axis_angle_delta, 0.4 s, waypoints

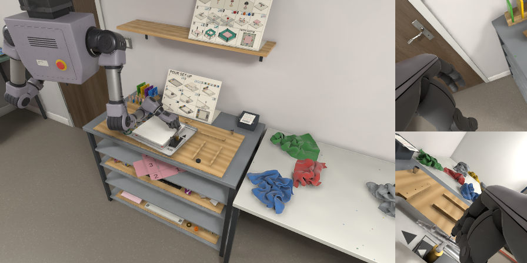R 214 -449 109, -6 -34 -94, -19 -92 35, 0, tips 21 44 81, 20 47 125, 5 44 74, -11 40 66, -27 38 59. L 380 329 251, -9 0 -100, -100 0 9, 57, tips 15 -11 124, 24 -82 125, 5 -83 126, -11 -40 66, -27 -38 60. Base. Camera -936 -788 1019, 78 14 -61, 20 -98 2

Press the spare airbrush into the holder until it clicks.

right position: -0.1 0.2 -0.6; rotation: 0.93 0.28 -0.24 0.6; thumb: 0.0 0.0 -0.1; index: 0.0 -0.1 -0.1; middle: 0.0 0.0 0.0; ring: 0.0 -0.1 0.2; little: 0.0 0.0 0.0
left position: 0.0 0.1 0.0; thumb: 0.0 0.1 0.0; index: 0.0 0.1 0.0; middle: 0.0 0.0 0.0; ring: 0.0 0.0 -0.1; little: 0.0 0.0 0.0
base: 0.0 -0.1 0.0
